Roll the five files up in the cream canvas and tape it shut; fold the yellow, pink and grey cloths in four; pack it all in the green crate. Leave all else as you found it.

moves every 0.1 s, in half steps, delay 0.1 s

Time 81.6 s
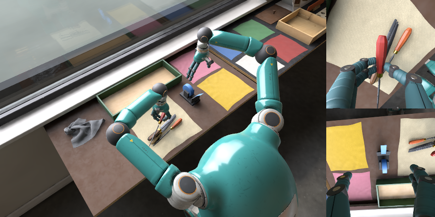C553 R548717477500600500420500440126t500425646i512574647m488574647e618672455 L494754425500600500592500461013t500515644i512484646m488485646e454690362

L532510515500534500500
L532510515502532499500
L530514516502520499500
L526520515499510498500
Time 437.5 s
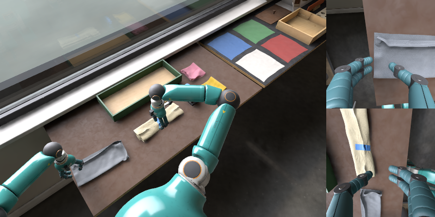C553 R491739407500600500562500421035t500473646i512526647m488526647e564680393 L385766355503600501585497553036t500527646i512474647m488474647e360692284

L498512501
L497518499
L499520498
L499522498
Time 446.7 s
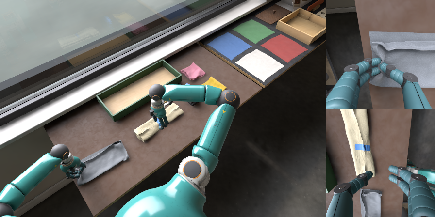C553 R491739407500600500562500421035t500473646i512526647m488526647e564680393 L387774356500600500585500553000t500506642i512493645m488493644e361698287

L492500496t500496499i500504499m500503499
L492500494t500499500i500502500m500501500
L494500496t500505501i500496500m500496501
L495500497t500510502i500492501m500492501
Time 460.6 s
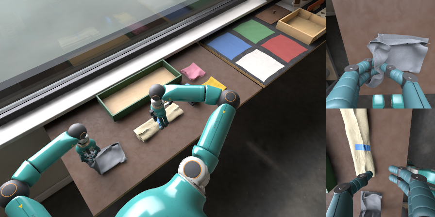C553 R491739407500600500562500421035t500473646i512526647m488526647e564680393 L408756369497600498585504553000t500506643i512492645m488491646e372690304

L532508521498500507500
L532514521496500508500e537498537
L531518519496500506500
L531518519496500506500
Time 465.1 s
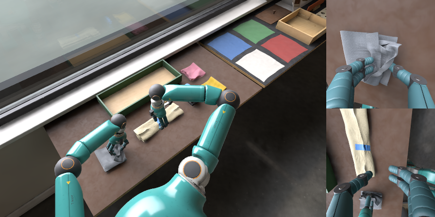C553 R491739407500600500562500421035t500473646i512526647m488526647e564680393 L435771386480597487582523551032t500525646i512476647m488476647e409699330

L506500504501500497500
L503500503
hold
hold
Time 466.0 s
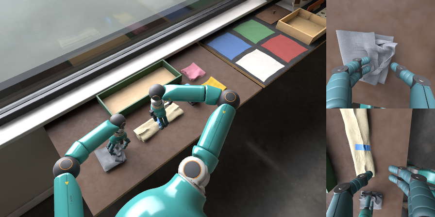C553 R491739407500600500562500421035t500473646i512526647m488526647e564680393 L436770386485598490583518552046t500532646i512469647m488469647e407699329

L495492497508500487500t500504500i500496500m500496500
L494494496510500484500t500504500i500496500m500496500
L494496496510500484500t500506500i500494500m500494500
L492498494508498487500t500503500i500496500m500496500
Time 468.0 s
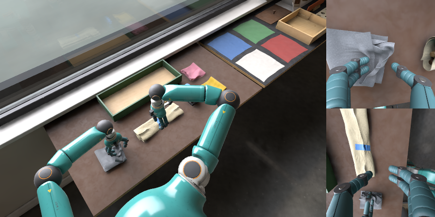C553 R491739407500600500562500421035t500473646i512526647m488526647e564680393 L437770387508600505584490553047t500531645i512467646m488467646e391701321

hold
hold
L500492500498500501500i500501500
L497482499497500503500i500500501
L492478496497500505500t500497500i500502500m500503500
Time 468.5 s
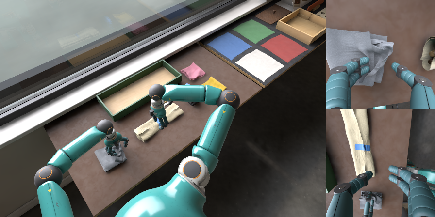C553 R491739407500600500562500421035t500473646i512526647m488526647e564680393 L437770387508600504584491553049t500533645i512467646m488467647e392701322

L487480494497500505500t500498500i500503500
L477482486497500503500t500497500
L469484481497500503500i500503500m500502500
L463488476t500497500m500502500
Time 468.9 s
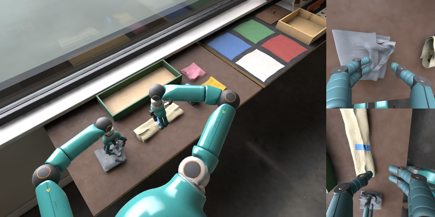C553 R491739407500600500562500421035t500473646i512526647m488526647e564680393 L434765385505600502585495553045t500531645i512469647m488470647e391698321

L460492475499500503500t500499500
L460498475499500503500t500497500i500503500m500503500
L464502478499500503500t500500501i500501500m500501500
L466506479
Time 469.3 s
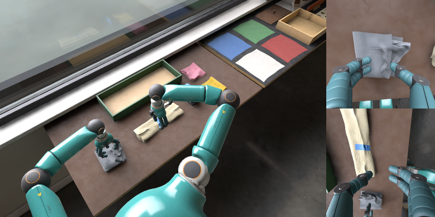C553 R491739407500600500562500421035t500473646i512526647m488526647e564680393 L425763380503600501585497553040t500529645i512471647m488472647e384696316

L466506479498500501500t500499500i500501500m500501500
L468510479t500499500e479494479
L471512480499500503500e481496481
L476510485e484504484
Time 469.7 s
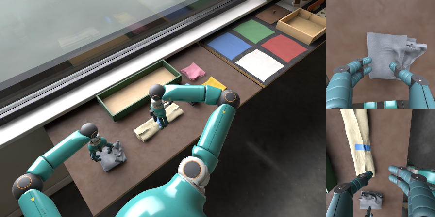C553 R491739407500600500562500421035t500473646i512526647m488526647e564680393 L418765376502600501585498553038t500528646i512473647m488473647e378695311

L484508488e488506487
L492506494m500499500e494502494
L497502499e500498500
hold
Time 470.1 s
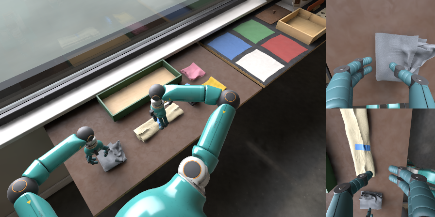C553 R491739407500600500562500421035t500473646i512526647m488526647e564680393 L414767373501600500585499553038t500528646i512473647m488473647e376696309

hold
L500506500t500499500m500501500
L499510498500498500500m500501500
L501514497t500495499i500503500m500503500
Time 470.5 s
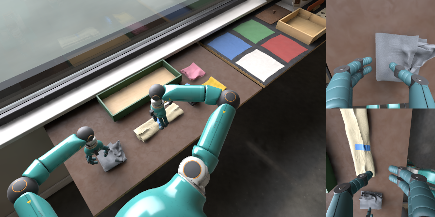C553 R491739407500600500562500421035t500473646i512526647m488526647e564680393 L414767373501600500585499553038t500528646i512473647m488473647e376696309

L501516497499496498500t500498500i500502500
L501520497499496498500t500496499i500503499
L501520496500496500500t500499500i500501500
L501516497500496500500t500501500m500501500
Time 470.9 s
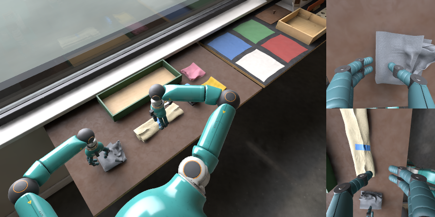C553 R491739407500600500562500421035t500473646i512526647m488526647e564680393 L414770373502600500583498556032t500525645i512475646m488475647e375698309

L499510498502496499500t500501500
L500506500
L500502500500500500500
hold
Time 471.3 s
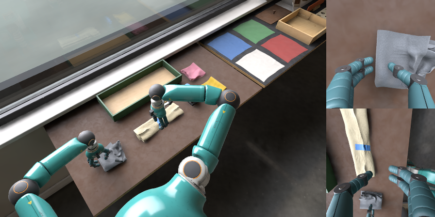C553 R491739407500600500562500421035t500473646i512526647m488526647e564680393 L414773372502600501582498558032t500525645i512476647m488476646e375699308

hold
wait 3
L502498499
hold
hold
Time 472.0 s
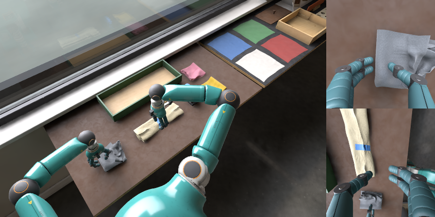C553 R491739407500600500562500421035t500473646i512526647m488526647e564680393 L414773372502600501582498557032t500525645i512476647m488476646e375699308

hold
L498502501
L500504500
L500506500
L500506500
L500508500
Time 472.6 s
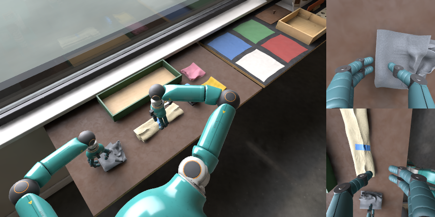C553 R491739407500600500562500421035t500473646i512526647m488526647e564680393 L414774372502600501582498557032t500525645i512476647m488476646e375700308

L500508500
L500506500
L500506500
L500506500
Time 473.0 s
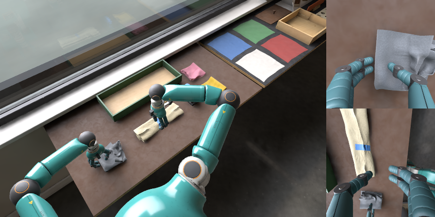C553 R491739407500600500562500421035t500473646i512526647m488526647e564680393 L414775372502600501582498557031t500524645i512476646m488476646e375700308

Lt500501501
L500508500
hold
L500506500i500501500
Lt500502501
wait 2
Lt500499500i500501500m500501500
L500506500t500495499i500504499m500504499
L503504501t500491497i500507498m500507498
L503504501t500487496i500510497m500510497
L501504502t500491497i500507498m500507498
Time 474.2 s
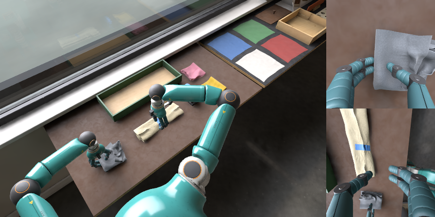C553 R491739407500600500562500421035t500473646i512526647m488526647e564680393 L415775373502600501582498557024t500520644i512479646m488479646e375701309

L501504502t500491497i500507498m500508498
L503504501t500493498i500506499m500507499
L503502503t500495499
L503502503t500496499i500505499m500505499
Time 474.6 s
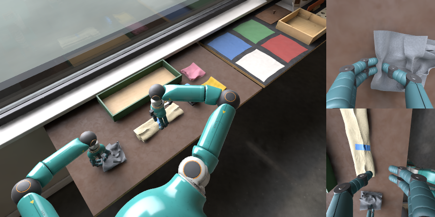C553 R491739407500600500562500421035t500473646i512526647m488526647e564680393 L415775373502600501582498557005t500509641i512487643m488487644e376701309

L503504503t500497500i500504500
L503504501t500498501i500503500m500503500
Lt500500501i500502500m500502500
L502506499t500501501i500502500m500502500
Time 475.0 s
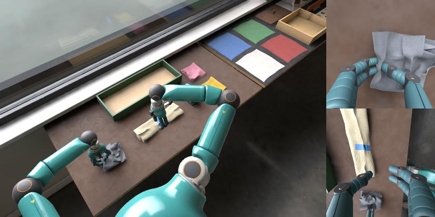C553 R491739407500600500562500421035t500473646i512526647m488526647e564680393 L416775373502600501582498557004t500508642i512487645m488487645e377701310

Lt500502501i500501500m500501500
Lt500503502i500500501m500500501
Lt500504503i500499501
Lt500505503m500499501
hold
Lt500502501i500501500m500501500
L503506501t500499500i500504499m500504499
L503504501t500494498i500507498m500508498
L505502503t500492497i500509497m500510497
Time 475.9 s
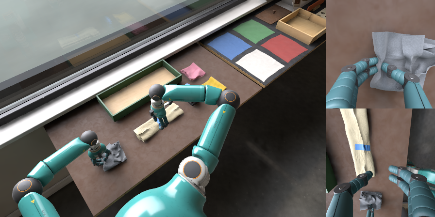C553 R491739407500600500562500421035t500473646i512526647m488526647e564680393 L416775374502600501582498557004t500509643i512488645m488488646e377701310

Lt500491497i500509497
Lt500491496i500509497m500509496
hold
Lt500491496i500509497
Lm500509497
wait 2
L500496500
L503492501
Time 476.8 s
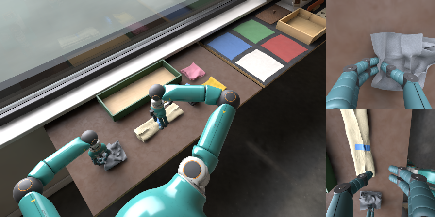C553 R491739407500600500562500421035t500473646i512526647m488526647e564680393 L416775374502600501582498557001t500508643i512489646m488490645e377701310

L505484503i500509497
L505478503498500501500t500490496
L505474503499500503500
L506474504i500510496
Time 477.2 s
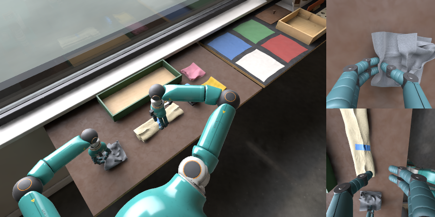C553 R491739407500600500562500421035t500473646i512526647m488526647e564680393 L417772374502600500582499557000t500508643i512489646m488491645e377699311

L506474506m500509496
L507474508498500501500t500490495
L509474508
L510478505
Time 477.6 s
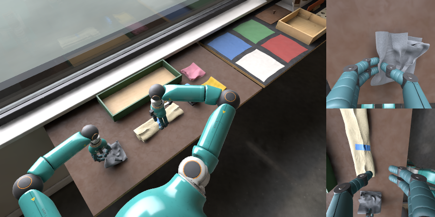C553 R491739407500600500562500421035t500473646i512526647m488526647e564680393 L418766375500600500582500557000t500507643i512489646m488491645e379696312

L508484506501500502500
L506488504
hold
L500498500
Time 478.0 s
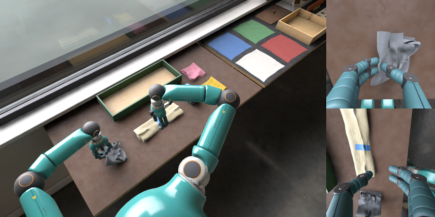C553 R491739407500600500562500421035t500473646i512526647m488526647e564680393 L420762377500600500582501557000t500507643i512489646m488491645e381694313

L500500500
hold
hold
hold
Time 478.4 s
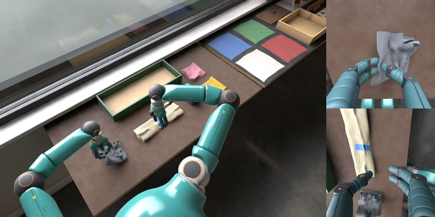C553 R491739407500600500562500421035t500473646i512526647m488526647e564680393 L420762377500600500582501557000t500507643i512489646m488491645e381694313

hold
hold
L503494503
L509486508
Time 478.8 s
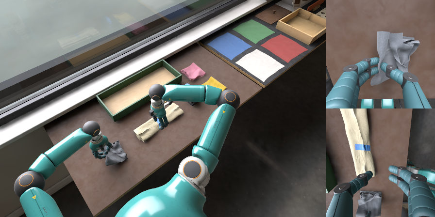C553 R491739407500600500562500421035t500473646i512526647m488526647e564680393 L420762377500600499582501557000t500507643i512489646m488491645e381694313

L514476510
L517470513
L519466515
L519464513
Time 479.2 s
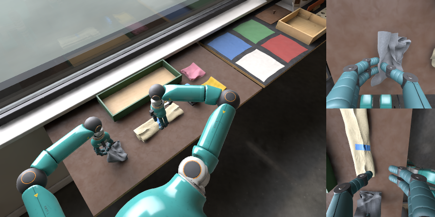C553 R491739407500600500562500421035t500473646i512526647m488526647e564680393 L424756379500600499582501557000t500507643i512489646m488491645e383692315

L517462513
L516462512
L514462512500498500500
L512460513
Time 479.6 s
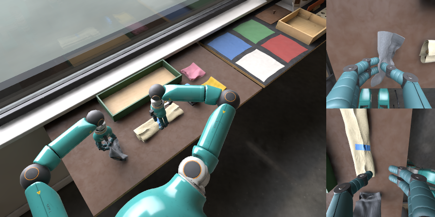C553 R491739407500600500562500421035t500473646i512526647m488526647e564680393 L428748382500600499582501558000t500507643i512489646m488491645e387688318

L514460510500498500500
L514458510500496500500
L512458511
L511458509500498500500
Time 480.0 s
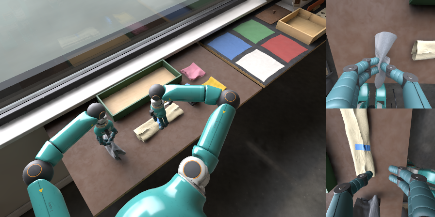C553 R491739407500600500562500421035t500473646i512526647m488526647e564680393 L430739384500600499580500560000t500507643i512489646m488491645e391683319

L511462507500498500500
L509464508500496500500
L506470506
L505478503
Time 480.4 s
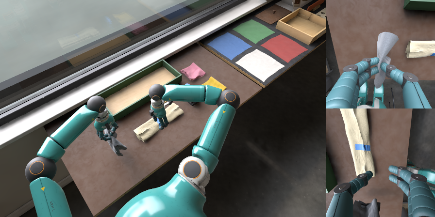C553 R491739407500600500562500421035t500473646i512526647m488526647e564680393 L433730386500600499579500561000t500507643i512489646m488491645e395679321

hold
L500498500
hold
hold
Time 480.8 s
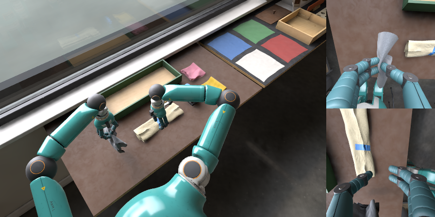C553 R491739407500600500562500421035t500473646i512526647m488526647e564680393 L433728386500600499579500561000t500507643i512490646m488491645e396678321

hold
hold
hold
hold
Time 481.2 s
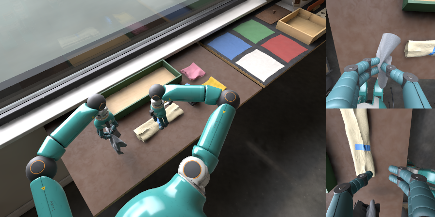C553 R491739407500600500562500421035t500473646i512526647m488526647e564680393 L433728386500600499579500561000t500507643i512491645m488491645e396678321

hold
hold
hold
hold
